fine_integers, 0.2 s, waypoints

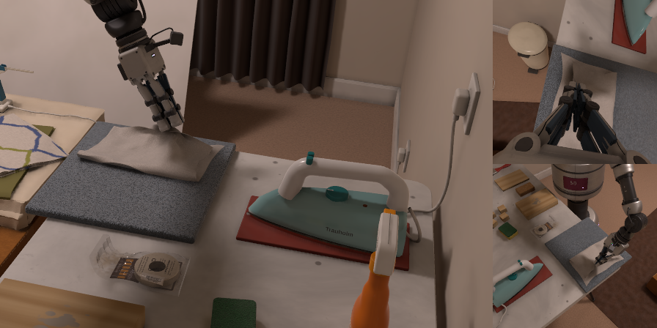R 651 174 81, 26 -45 -86, -73 -67 13, 3. Camera 14 -976 764, 51 69 -51, 83 -55 8
65081,17364,8069,25331,-10637,6060,257

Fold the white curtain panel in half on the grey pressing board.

66840,18937,6480,25903,-11285,6766,503
